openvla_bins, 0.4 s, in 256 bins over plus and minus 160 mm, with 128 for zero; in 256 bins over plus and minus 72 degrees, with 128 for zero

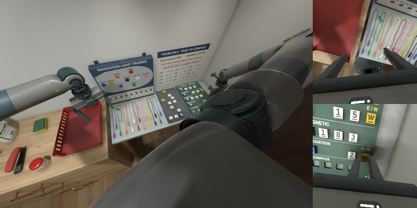R 469 -49 906, 0 58 81, 95 -25 18, 25. L -327 53 611, 0 58 81, 74 -55 39, 128. Base. Camera 750, 0 -58 -81

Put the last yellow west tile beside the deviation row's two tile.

128 132 134 128 128 128 0 128 128 128 128 128 128 255 128 128 128
